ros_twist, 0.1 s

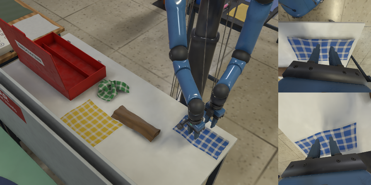R 545 8 70, -5 9 -99, -64 -77 -4, 32. L 452 88 71, 11 -4 -99, 63 77 4, 32. Base. Camera 1484 -110 1305, -68 -13 -72, -21 98 3

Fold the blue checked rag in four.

right_twist: {linear: {x: 0.011, y: 0.033, z: -0.038}, angular: {x: -0.13, y: 0.06, z: 0.41}}
right_gripper: {position: 0.032}
left_twist: {linear: {x: 0.003, y: -0.041, z: -0.037}, angular: {x: -0.07, y: 0.07, z: 0.42}}
left_gripper: {position: 0.032}
cmd_vel: {linear: {x: 0.000, y: 0.000}, angular: {z: 0.00}}
